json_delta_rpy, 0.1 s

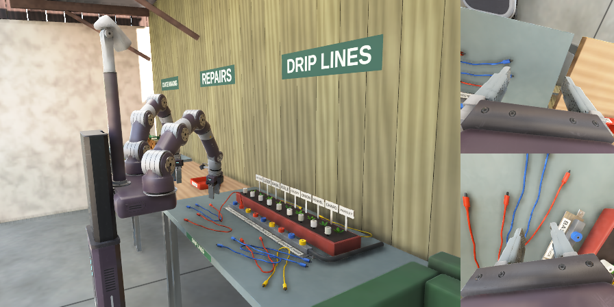R 441 157 115, 5 25 -97, 82 55 18, 47. L 323 434 155, 0 0 -100, 0 100 0, 94. Base. Camera -275 -1466 636, 44 88 -17, 89 -46 -4

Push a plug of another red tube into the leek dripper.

{"right": {"position": {"x": -11.3, "y": 3.0, "z": -5.5}, "rotation": {"roll": 3.1, "pitch": 2.0, "yaw": -1.5}}}
